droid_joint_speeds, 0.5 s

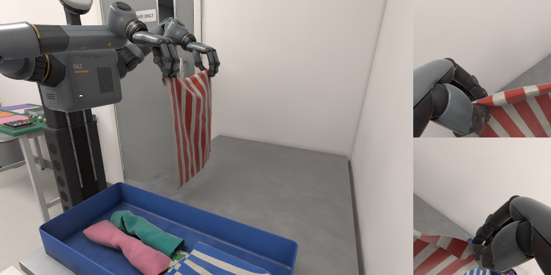R joints 81 65 -60 128 51 -86 80, 576 -75 1222, 28 0 -96, 96 1 28, 0, tips 17 43 121, 24 56 124, 6 55 123, -13 51 121. L joints 133 84 -122 133 59 -54 88, 579 156 1210, 27 0 -96, -96 0 -27, 0, tips 17 -45 120, 25 -58 124, 6 -57 124, -13 -54 121. Torso joints 689. Base. Camera 1004 -626 1260, -46 83 -32, 88 48 0

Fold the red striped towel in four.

[0.00, 0.00, 0.00, 0.00, 0.00, 0.00, 0.00, 1.00, 0.000, 0.000, 0.000, 0.000, 0.000, 0.000, 0.000, 0.000, 0.000, 0.000, 0.000, 0.000, 0.00, 0.00, 0.00, 0.00, 0.00, 0.00, 0.00, 1.00, 0.000, 0.000, 0.000, 0.000, 0.000, 0.000, 0.000, 0.000, 0.000, 0.000, 0.000, 0.000, 0.000, 0.000, 0.000, 0.000]
